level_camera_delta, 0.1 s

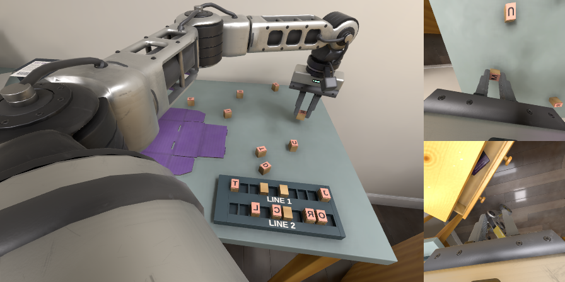R 403 272 -246, 0 100 0, -12 0 -99, 34. L 260 340 448, 0 100 0, -91 0 42, 21. Base. Head 54 46. Camera 384, 0 72 70, 100 0 0

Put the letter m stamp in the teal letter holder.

R500500500 L499478489500492500479 B500500500
